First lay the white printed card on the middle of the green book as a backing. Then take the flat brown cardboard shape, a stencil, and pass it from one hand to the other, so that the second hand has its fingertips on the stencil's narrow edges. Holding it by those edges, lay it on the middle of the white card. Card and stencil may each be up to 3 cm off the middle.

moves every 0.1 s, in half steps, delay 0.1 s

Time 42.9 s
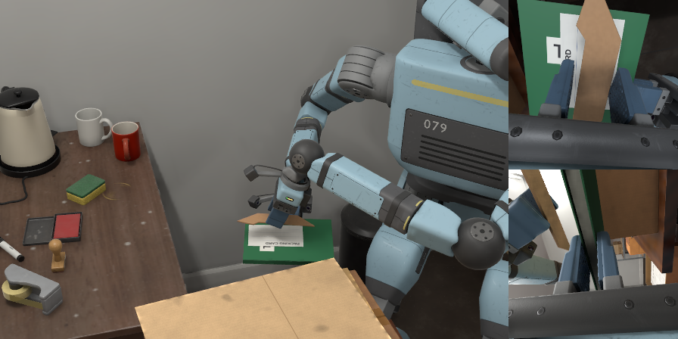C533 R520779617489500401499600500012e546774761 L510766605463593504510500600040e609739548

hold
hold
R500496500498500500500 L500512500
L500524500
L500536500
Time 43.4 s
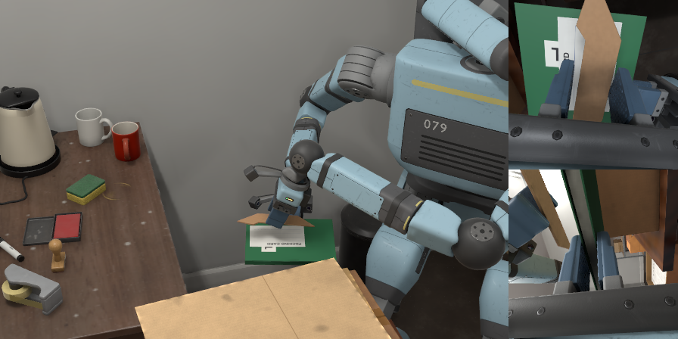C533 R520780617490500400500600500012e545774761 L510766605463593504510500599040e609740548

L500540500
L500532500
L500520500
L500514500
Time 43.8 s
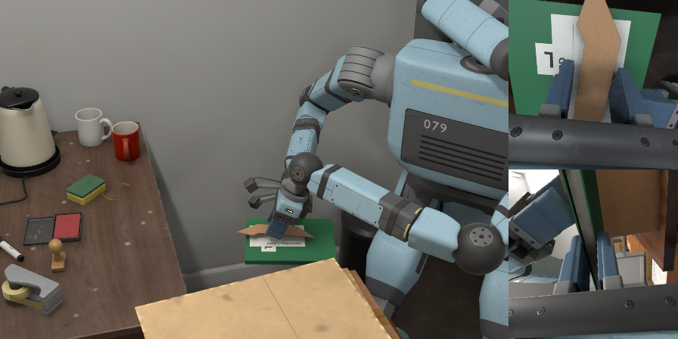C533 R520779617490500400500600500012e545774761 L510775605463593504510500599040e610743549

L500510500
hold
L500504498
hold
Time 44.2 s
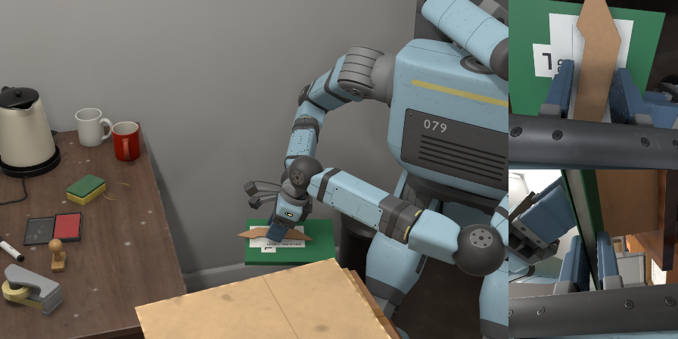C533 R520780617490501401500600501012e544773761 L510777605463593504510499599040e610744549

hold
R493496503
R484496507
R478496508
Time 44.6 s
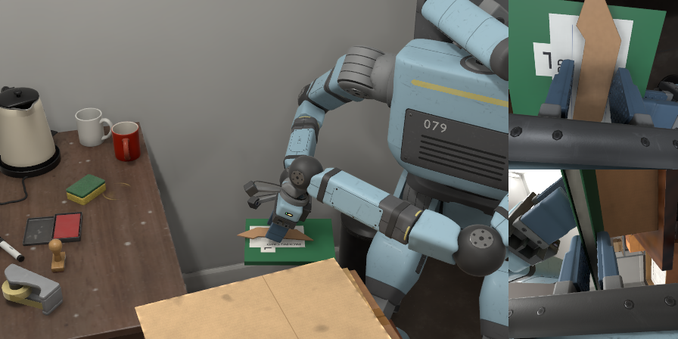C533 R519780617491501400500600501012e544773761 L510777605463593505510499600040e611744549

R476496507
R476496507
R480496506
R489496504
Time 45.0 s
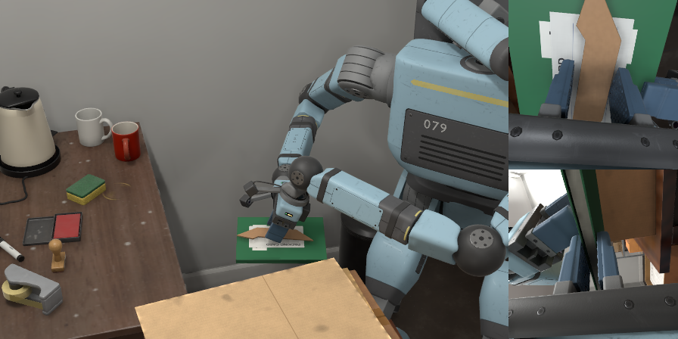C533 R514780619491501400500600501012e544772762 L510777605462593504510499600040e611744549

hold
hold
L502502498
L502500500
hold
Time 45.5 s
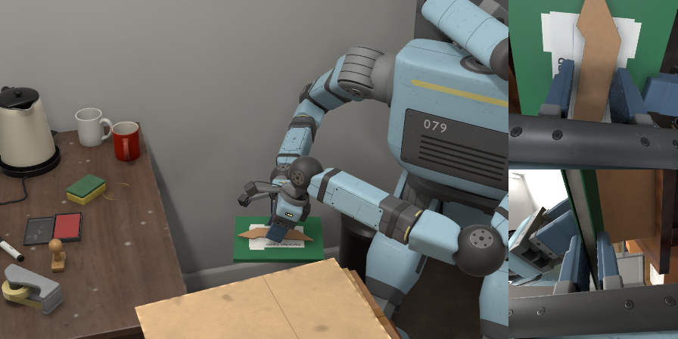C533 R514780619490501400500600501012e545772762 L510777605463593504510499600040e611744549

L500500500
hold
hold
L500500500498500500516
hold
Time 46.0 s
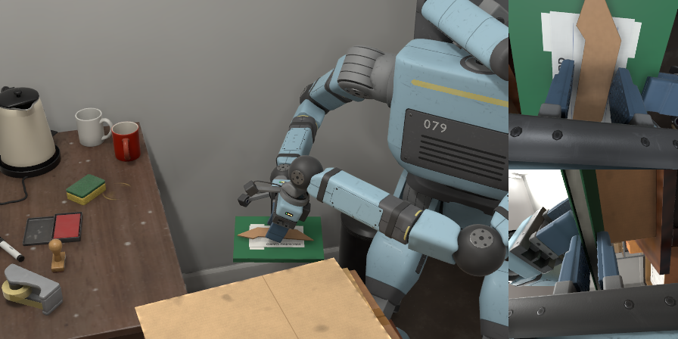C533 R514780619490500400500600501012e545773762 L510776605463593504510500599040e610744549

hold
R500496498
L500494500
L500482500
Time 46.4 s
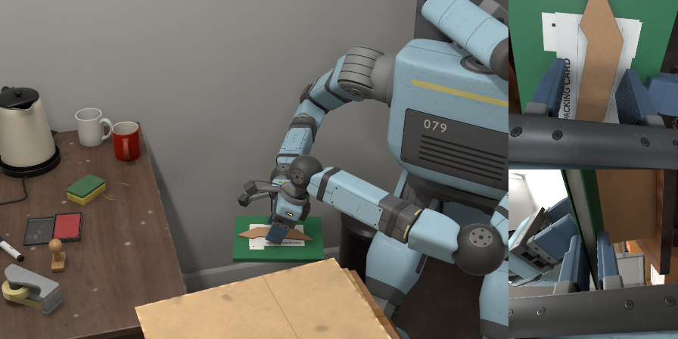C533 R514780619490500400500600500012e545773762 L510776605463593504510500599055e610744549

L504468501
L510458500
L523450498
L540440496e515486474
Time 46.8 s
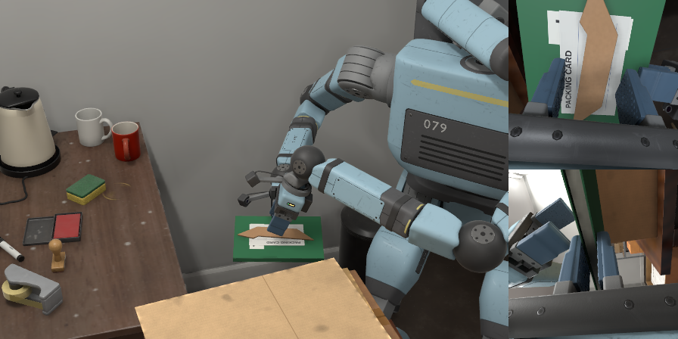C533 R513779619490500400500600500012e545773761 L511769605463593503510500599056e610741548

R500500502 L554444496
R496500501498504500500 L561458500
R489502504498508500500 L565474503
R484504507498512500500 L565482503
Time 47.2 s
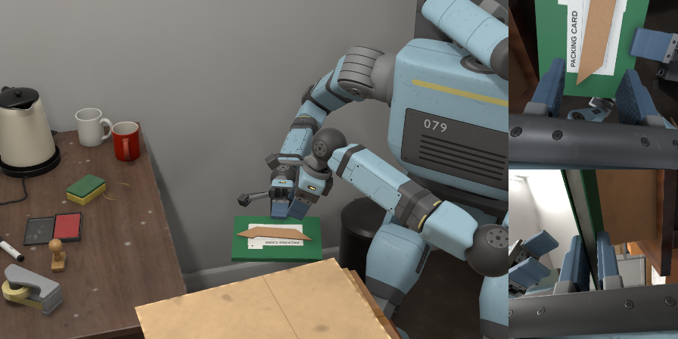C533 R513780620488500401500600500012e546773761 L523758605463593503510500599056e614738541

R476508509498516500500 L558486504
R469512512498520502500 L544490503
R462514515498526502500 L526496501
R458514518498530500500 L512500500
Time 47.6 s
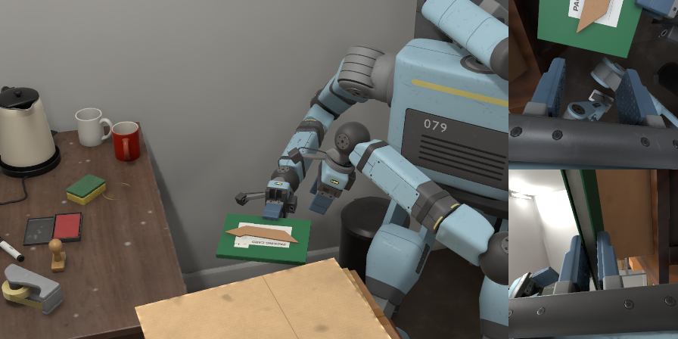C533 R507782622475500403500600500012e553776760 L535755606462593503510500600056e620738536

R457516520498530500500 L504500501
R455516520500530500500
R455516522500532500500
R455516522498532502500
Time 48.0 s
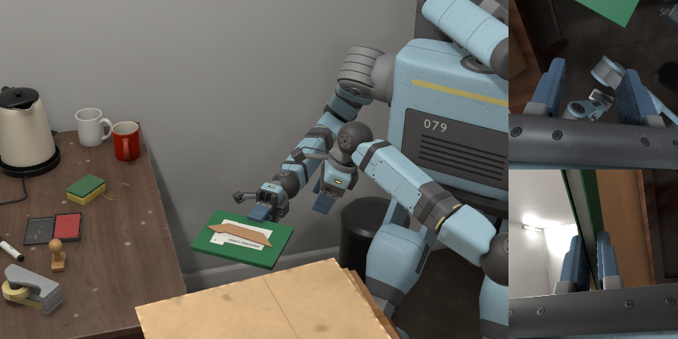C533 R497786626452500412500600500012e563781757 L535755606463593503510500600056e621739535

R457516520498530502500e541532467
R457516520498530502500e529528469
R457516522498532500500e536532462
R457516522498532500500e542538453
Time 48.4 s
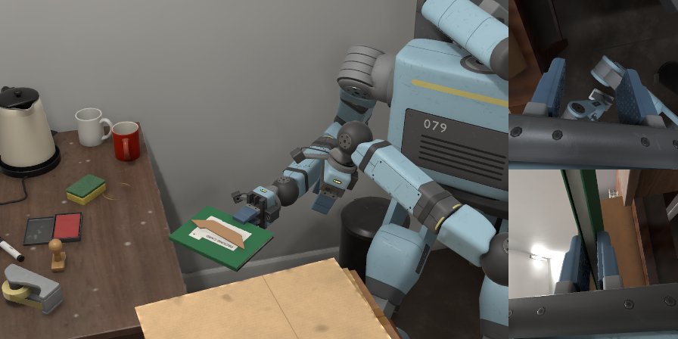C533 R487790631433500426500600499012e570787751 L535755606463593503510500599056e620739535

R455514520500530502500e535538448
R449514518500530502500e525538444
R439518518500532502500e512540441
R432518515498532502500e496542438
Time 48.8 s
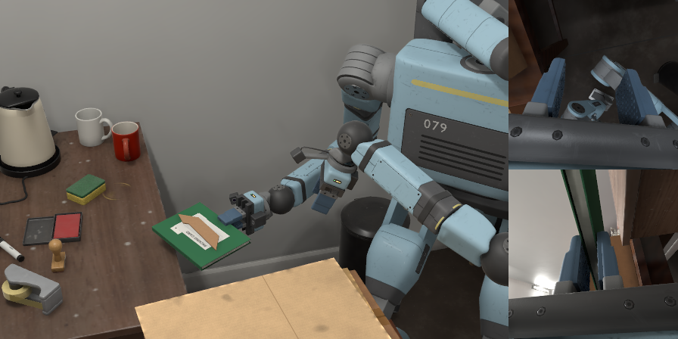C533 R476794636417500444500600500012e576795741 L535755606463593503510500599056e620738535

R423516509498528502500e480542435
R418514504500526500500e466538436
R422514501500522500500
R431510498500518502500
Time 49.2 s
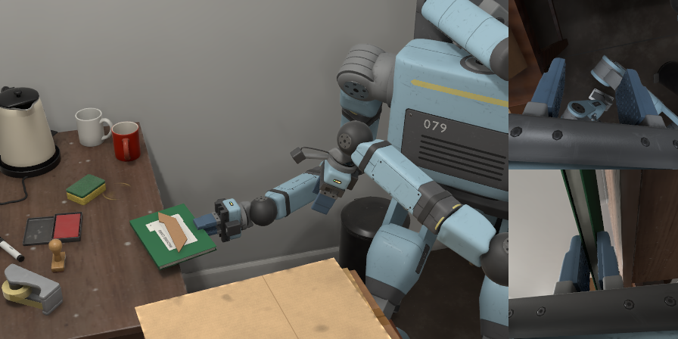C533 R459798637407501464501600499012e572804728 L535755606463593503510500599056e620739535

R445508497500514502500
R462510498500508502500
R478512500500504502500
R488516500
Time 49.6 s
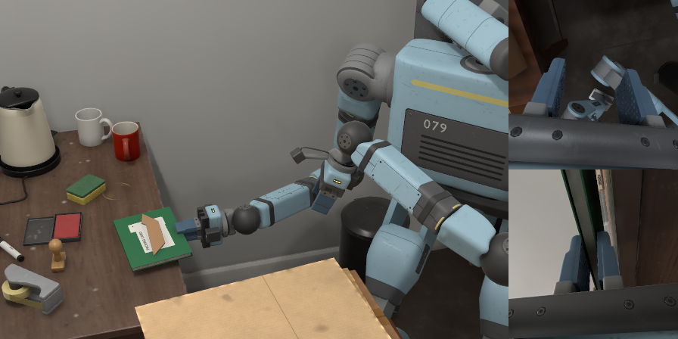C533 R448801637404500472501600500012e566808719 L535755606463593503510500599056e620739535

R492514498500502502500
R496514499 L500500500
R498510498
hold
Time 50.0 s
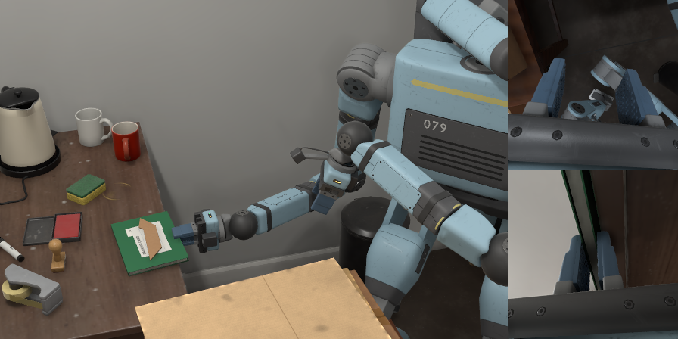C533 R446805637404500474500600500012e566809715 L535755606463593503510500600056e620739535

R500500500
hold
hold
R500500500500500500540 L500500500500500500538
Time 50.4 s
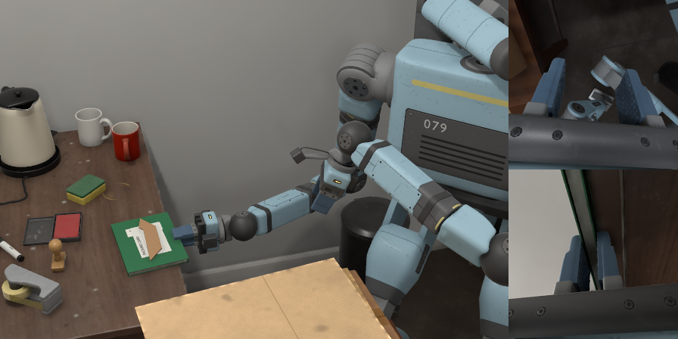C533 R446805637404500473500600500012e567810714 L535755606463593503510500599056e620739535

R500500500500500500540
R500500500500500500540
R500498500500500500540
R500500500500500500540
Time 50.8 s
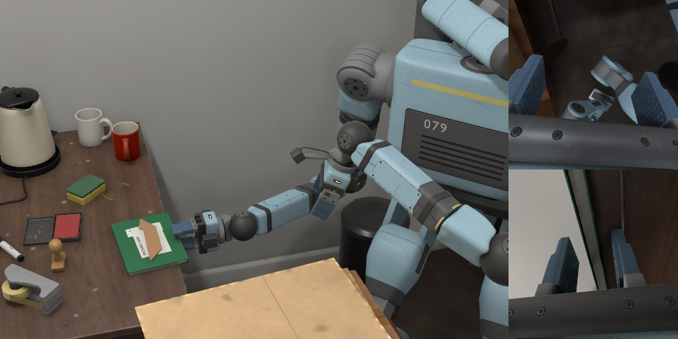C533 R446805637404500473500600500048e567810714 L535755606463593503510500599094e620739535

R500500500500500500538
hold
hold
R506500501
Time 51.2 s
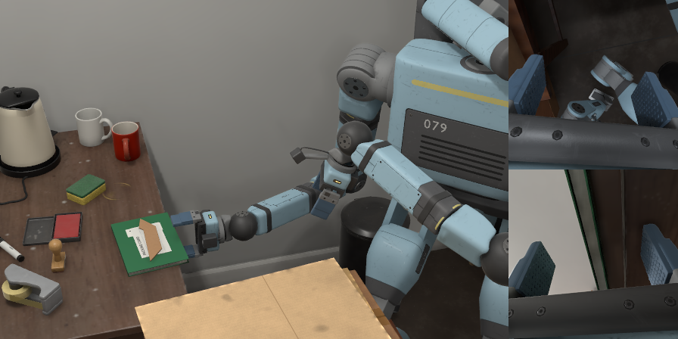C533 R446805637404500473500600500094e567810714 L535755606463593503510500599094e620739535

R518500504
R533500509
R546500513
R546492513501498496500
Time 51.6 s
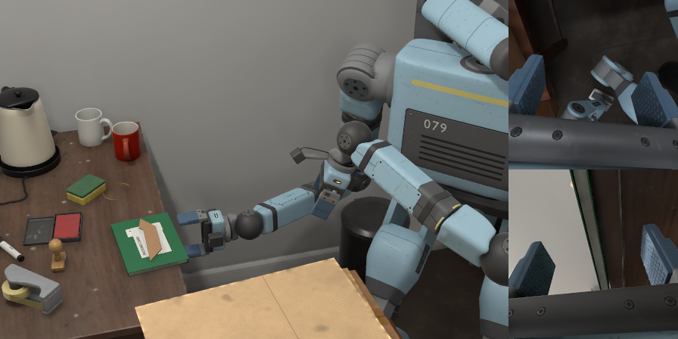C533 R452805638404500473500600500094e571809715 L535755606463593503510500599094e620739535

R531482508504496491500
R506468501505494485500
R483456495507492477500
R474456489507490475500
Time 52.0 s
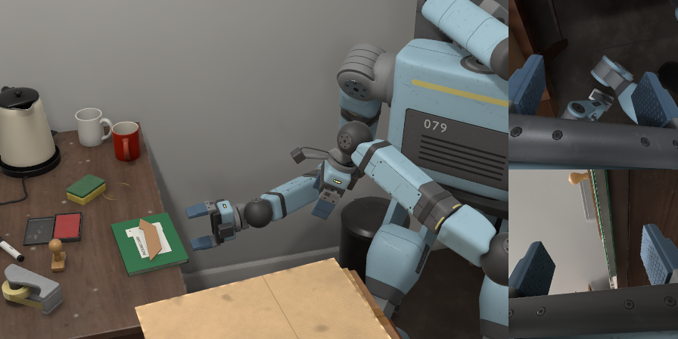C533 R456800639405509470509600503094e570805725 L535755606463593503510500599094e620739535

R476464489506492479500
R479476492505494487500
R481488494504496493500
R478496496
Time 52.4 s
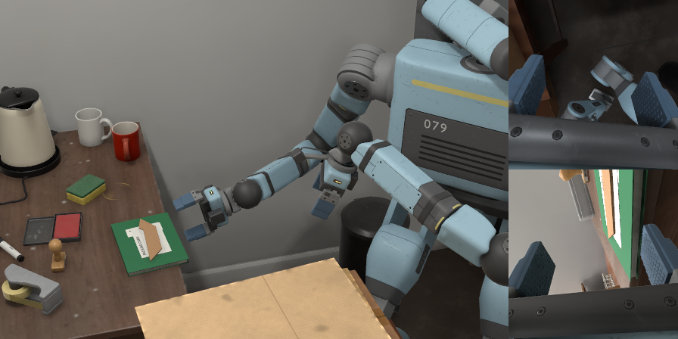C533 R451793637409523466522597508094e548797736 L535755606463593503510500599094e620739535

R479500494
R477500493
R471500492
R469500492
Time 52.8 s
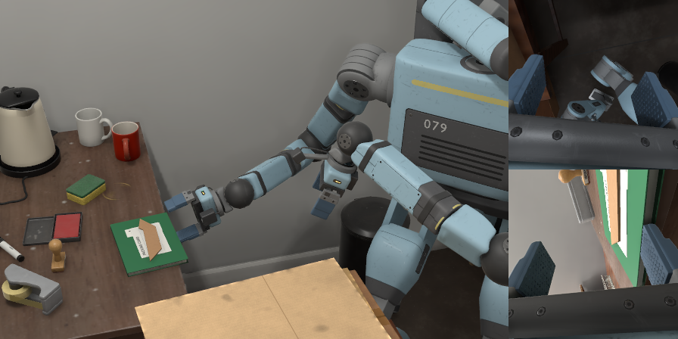C533 R447793636409524466523597509094e542796735 L535755606463593503510500600094e620739535

R471500492
R486498497
R507498504
R533494509
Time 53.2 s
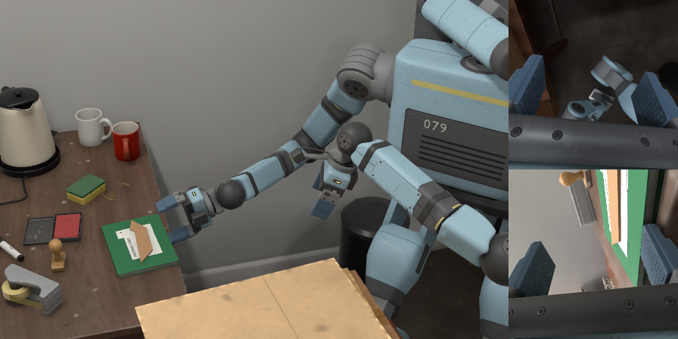C533 R442792635409524466523597509094e537796734 L535755606463593503510500599094e620739535

R553480513
R560468516
R562460518
R552464514
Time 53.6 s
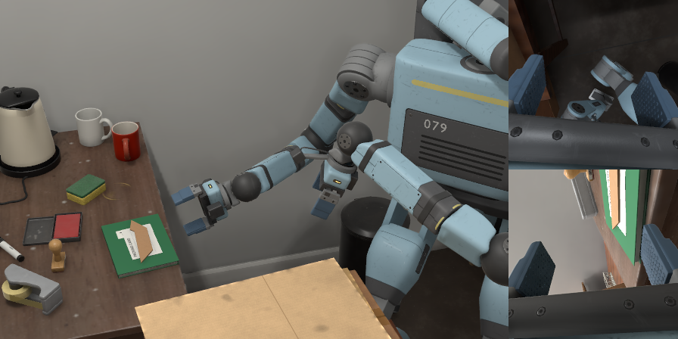C533 R453787638409524466523597509094e544795738 L535755606463593503510500599094e620739535

R535474509
R517486505
hold
R502500500
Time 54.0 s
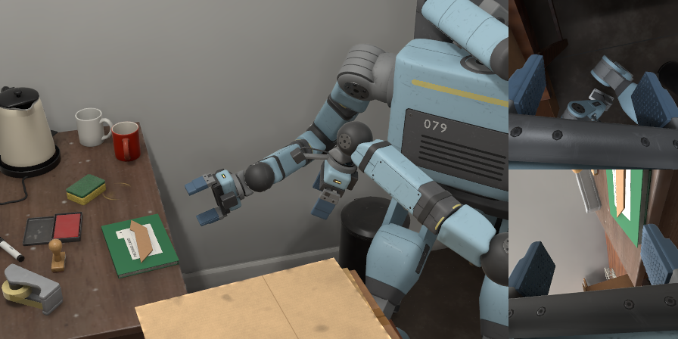C533 R460782640409524466523597509094e548794741 L535755606463593503510500599094e620739535

hold
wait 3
R500502500
hold
hold
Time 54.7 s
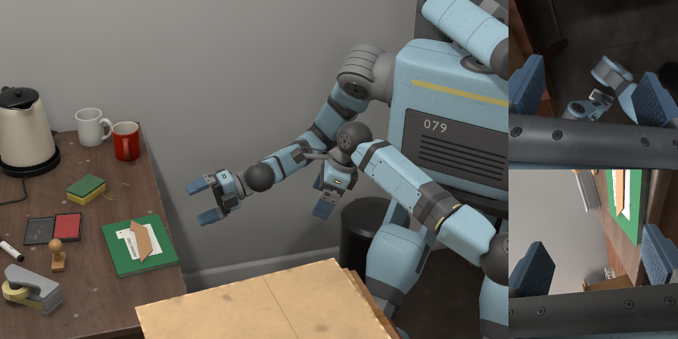C533 R460783640409524466523597509094e549794741 L535755606463593503510500599094e620739535

hold
hold
hold
hold
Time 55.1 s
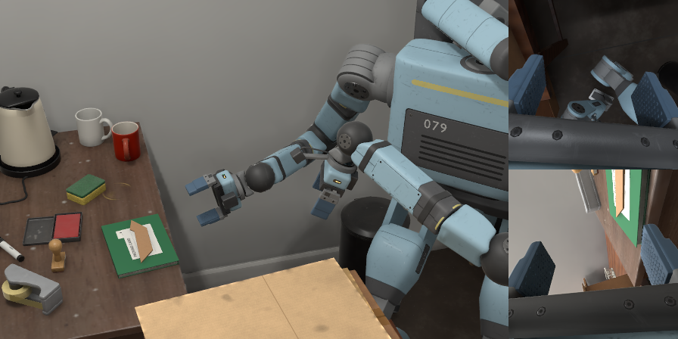C533 R460783640409524466523597509094e549794741 L535755606463593503510500599094e620739535

hold
hold
hold
hold
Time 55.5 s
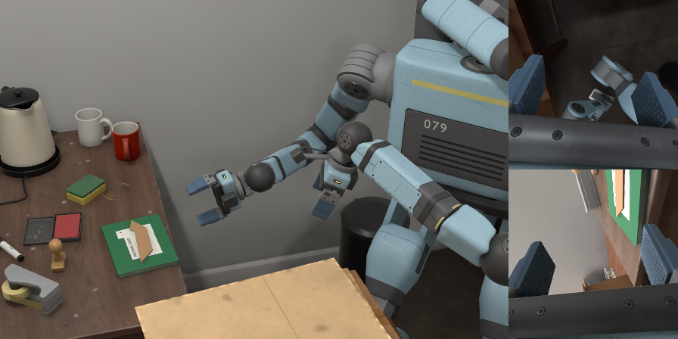C533 R460783640409524466523597509094e549794741 L535755606463593503510500599094e620739535

done
